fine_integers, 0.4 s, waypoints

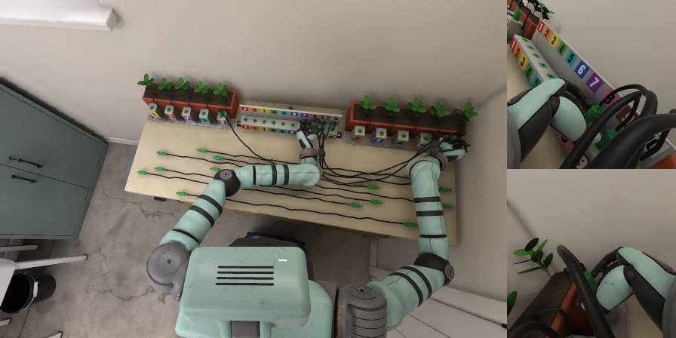R 635 -557 77, 93 -13 -35, -14 -99 1, 10, tips 15 23 90, 14 55 92, 6 37 58. L 635 -95 66, 88 -46 -13, -45 -89 5, 11, tips 15 -22 90, 14 -56 91, 6 -37 59. Base. Camera 195 -36 940, 25 15 -96, 18 -98 -10
63548,-55651,7723,25069,-1670,17414,1028,1550,2347,9016,1440,5528,9174,555,3743,5765,63499,-9476,6615,20854,-4524,18041,1145,1472,-2229,9049,1439,-5589,9141,555,-3678,5916,0,0,0

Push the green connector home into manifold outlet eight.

62885,-55514,9207,25070,-1673,17408,870,1488,2477,9002,1440,5428,9174,473,3697,6218,63105,-9105,7608,20855,-4525,18040,115,1493,-3147,8795,1605,-4691,8843,555,-3659,5964,0,-1,0
